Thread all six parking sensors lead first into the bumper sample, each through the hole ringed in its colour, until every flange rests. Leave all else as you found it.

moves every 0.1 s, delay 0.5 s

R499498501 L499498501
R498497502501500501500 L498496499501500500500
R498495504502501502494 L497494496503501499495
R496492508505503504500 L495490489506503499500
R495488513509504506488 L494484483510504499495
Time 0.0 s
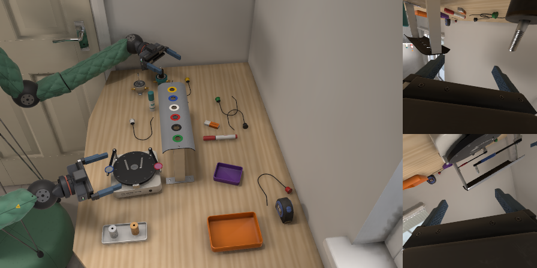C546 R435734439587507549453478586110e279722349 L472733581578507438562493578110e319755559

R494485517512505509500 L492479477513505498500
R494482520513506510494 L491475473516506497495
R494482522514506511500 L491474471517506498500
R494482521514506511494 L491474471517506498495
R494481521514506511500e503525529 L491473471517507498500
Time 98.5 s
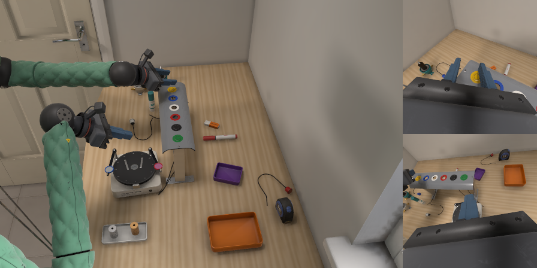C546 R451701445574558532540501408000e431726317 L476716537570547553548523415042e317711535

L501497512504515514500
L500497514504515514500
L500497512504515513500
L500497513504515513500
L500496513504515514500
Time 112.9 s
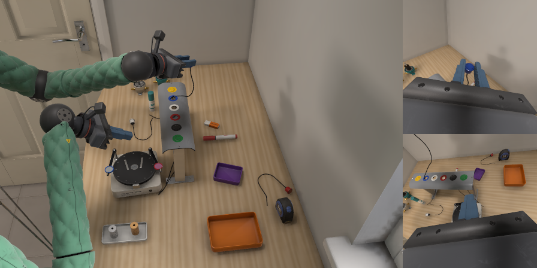C546 R451701445574558533540501408000e431726317 L495675505568534565569501427020e357714519

L474502519e473497516
L474507519e470498514
L475513518e467500512
L477519517e467500509
L481525515e468501506
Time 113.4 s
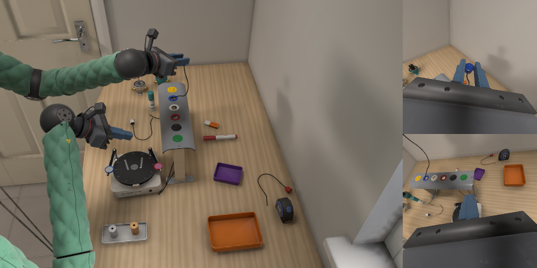C546 R451701445574558533540501408000e431726317 L489676510568534565569501427020e351714522

L489529508e477504500
L497533502e485506495
L502534497e493507492
L504535495e494508490
L504535495e496508489
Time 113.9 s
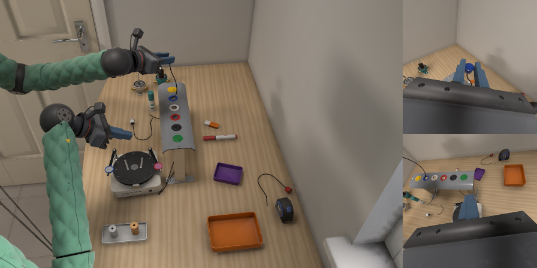C546 R451701445574558533540501408000e430726317 L476683520568534565569501427020e334714529

L503535495e496508489
L503532494e498507490
L504527494e502506491
L504517495
L503511496
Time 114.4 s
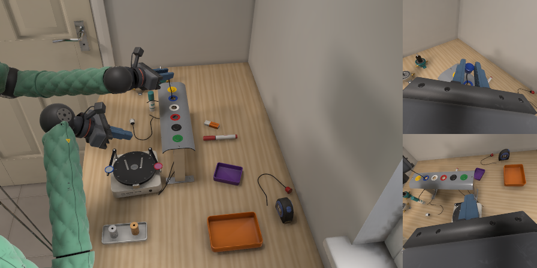C546 R451702445574558532540501408000e431726317 L476701521568534565569501428020e325717527

L502503497
hold
hold
hold
hold
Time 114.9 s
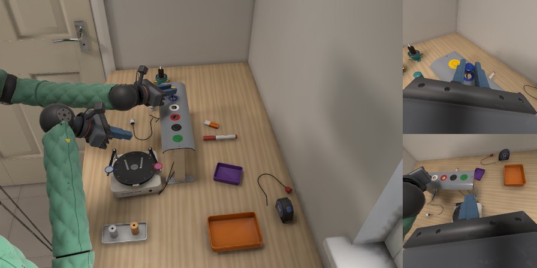C546 R451701445574558532540501408000e430726317 L478716519568534565569501428020e323720522

hold
L500499498
hold
hold
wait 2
L499500499
